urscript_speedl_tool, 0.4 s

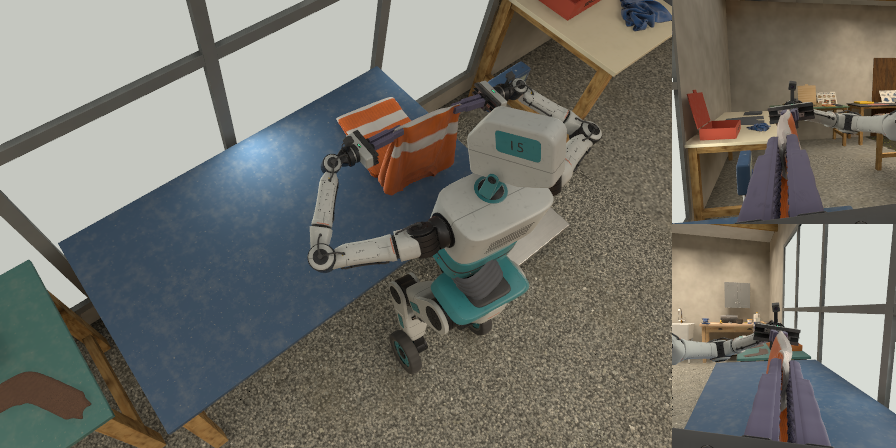R 446 1341 1217, -90 -7 -43, -44 12 89, 7. L 243 1337 1110, 86 -7 50, 49 -13 -86, 7. Base. Camera 1684, 2 87 49, 100 -3 0

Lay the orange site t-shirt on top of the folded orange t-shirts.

speedl(in_tool([-0.025, 0.066, 0.001, -0.04, 0.00, 0.15]), a=5) # right
rq_move(246) # right
speedl(in_tool([-0.026, -0.068, 0.000, 0.02, 0.02, -0.14]), a=5) # left
rq_move(244) # left
set_base([0.000, 0.000, 0.000])
